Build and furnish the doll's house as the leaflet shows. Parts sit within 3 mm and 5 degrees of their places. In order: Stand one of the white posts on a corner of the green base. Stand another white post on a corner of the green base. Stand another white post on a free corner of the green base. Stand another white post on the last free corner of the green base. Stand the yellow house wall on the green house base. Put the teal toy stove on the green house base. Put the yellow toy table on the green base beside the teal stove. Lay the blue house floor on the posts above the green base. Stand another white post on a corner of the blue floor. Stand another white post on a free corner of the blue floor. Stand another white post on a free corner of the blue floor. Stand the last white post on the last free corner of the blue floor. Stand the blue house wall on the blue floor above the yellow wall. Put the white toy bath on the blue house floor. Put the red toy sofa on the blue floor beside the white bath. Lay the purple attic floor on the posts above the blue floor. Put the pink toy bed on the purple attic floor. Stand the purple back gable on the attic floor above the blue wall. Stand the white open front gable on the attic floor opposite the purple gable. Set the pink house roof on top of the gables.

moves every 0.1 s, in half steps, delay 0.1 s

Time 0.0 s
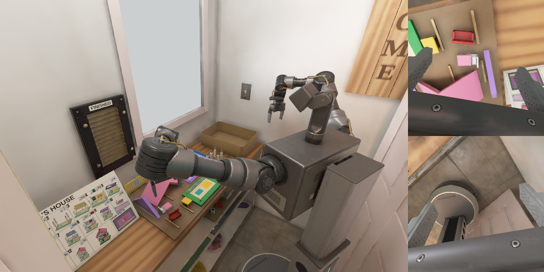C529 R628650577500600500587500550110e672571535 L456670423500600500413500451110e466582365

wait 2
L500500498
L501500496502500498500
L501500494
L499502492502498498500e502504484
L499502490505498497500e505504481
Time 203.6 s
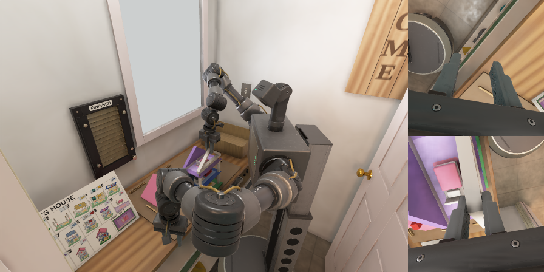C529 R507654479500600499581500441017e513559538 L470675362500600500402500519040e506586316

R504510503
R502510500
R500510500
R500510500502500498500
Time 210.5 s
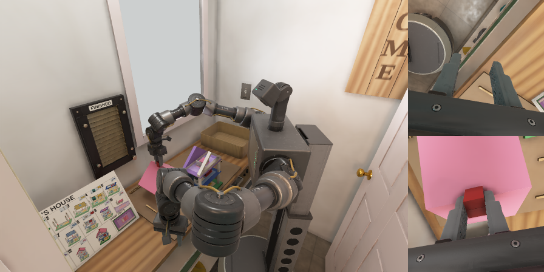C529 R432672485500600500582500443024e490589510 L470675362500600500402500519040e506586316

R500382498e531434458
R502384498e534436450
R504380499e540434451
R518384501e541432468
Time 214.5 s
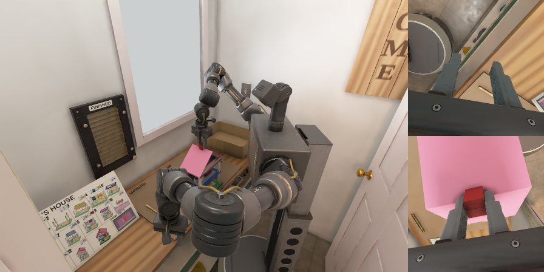C529 R496649487500600500581500441024e516560544 L470675362500600500402500519040e506586316

hold
R502500500500500500511
hold
hold
hold
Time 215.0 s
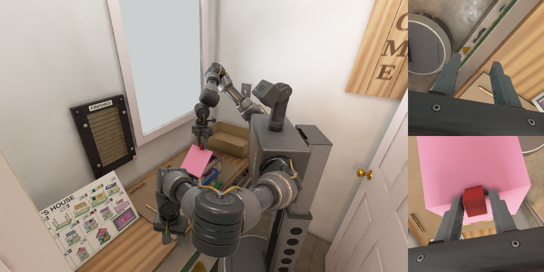C529 R497649487500600500581500441035e516559544 L470675362500600500402500519040e506586316

R500498500
R500486502
R501472504
R506454515500500500503
R509444532500500500507
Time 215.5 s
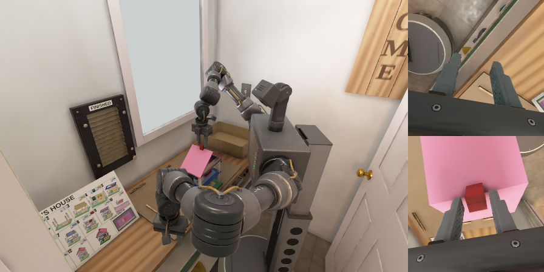C529 R497645487500600500581500441035e517558544 L470675362500600500402500519040e506586316

R517460561e555484555
R523486586500500500505e556500573
R526504599e552516583
R525510601500500500503e552524583
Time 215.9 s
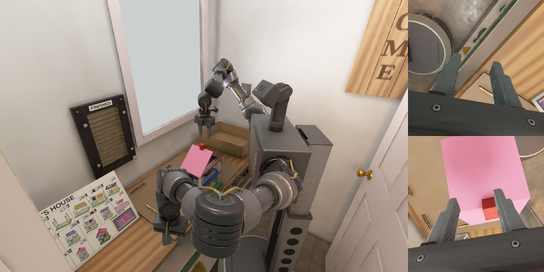C529 R501639503499600500581500441047e530557559 L471675362500600500402500519040e506586316

R524510597e553528579
R527510593e556532573
R525510589e557528563
R522510580e560516547
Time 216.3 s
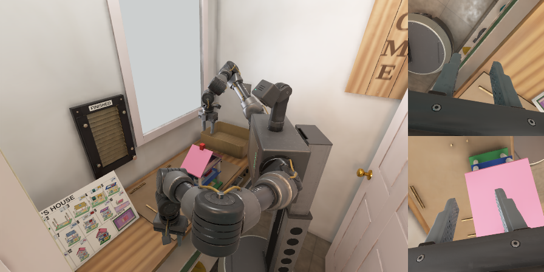C529 R506641521499600499581500441050e539561572 L470675362500600500402500519040e506586316

R517506561e546508531
R510504540e529508521
R503502519
hold
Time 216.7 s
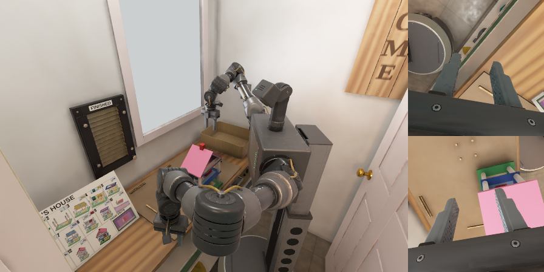C529 R509643532499600499581500441050e550565580 L471675362500600500402500519040e506587316

R500498500
hold
hold
hold
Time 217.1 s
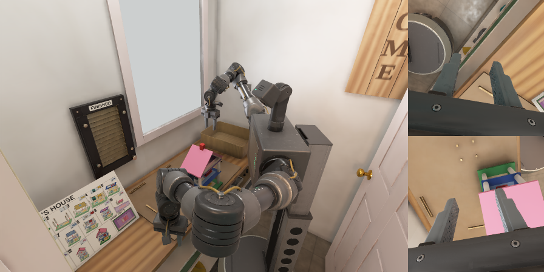C529 R509642532499600500581500441050e550565580 L470675362500600500402500519040e506586316

hold
hold
hold
hold
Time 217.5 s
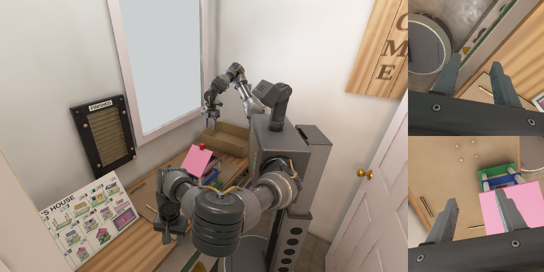C529 R509642532500600500581500441050e550565580 L470675362500600500402500519040e506586316

hold
hold
hold
